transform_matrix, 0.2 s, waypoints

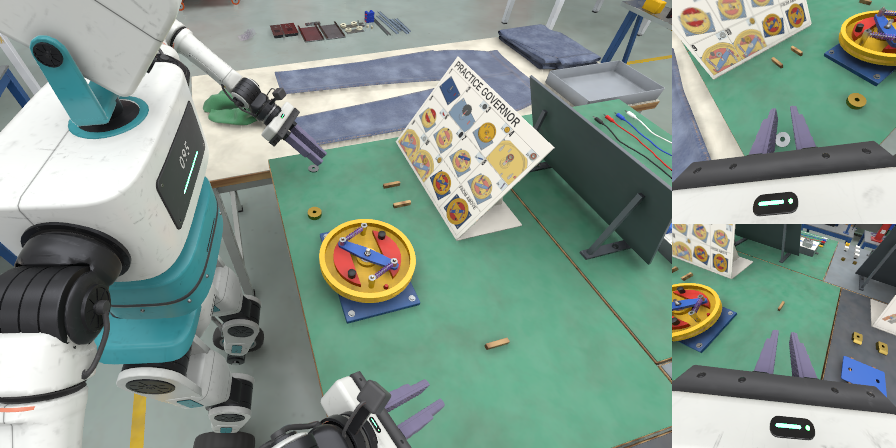R 500 -302 157, 69 40 -60, 50 -87 0, 21. L 349 379 62, 72 -26 -64, -34 -94 1, 25. Base. Camera 359 -446 735, 3 65 -76, 100 -5 0
right matrix: 0.519 0.501 0.693 0.500 0.304 -0.865 0.399 -0.302 0.799 0.004 -0.601 0.157; gripper: 0.021
left matrix: 0.607 -0.340 0.718 0.349 -0.215 -0.940 -0.263 0.379 0.765 0.005 -0.644 0.062; gripper: 0.025
base: 0.000 0.000 0.000

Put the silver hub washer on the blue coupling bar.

right matrix: 0.518 0.502 0.692 0.499 0.304 -0.865 0.399 -0.301 0.799 0.004 -0.601 0.157
left matrix: 0.604 -0.338 0.722 0.348 -0.214 -0.941 -0.262 0.380 0.768 0.004 -0.641 0.062
